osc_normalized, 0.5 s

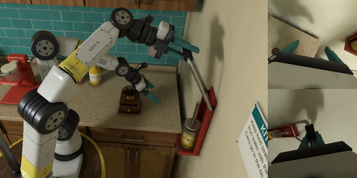R 613 128 630, 93 0 -37, 37 0 93, 27. L 512 386 221, 65 17 -74, 26 -96 0, 110. Camera 465 -549 1026, -5 77 -64, 100 8 2

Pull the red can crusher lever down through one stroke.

[-0.451, -0.009, -0.400, -0.010, -0.014, 0.001, 0.60, -0.004, -0.002, 0.002, 0.000, 0.000, 0.000, -0.99]
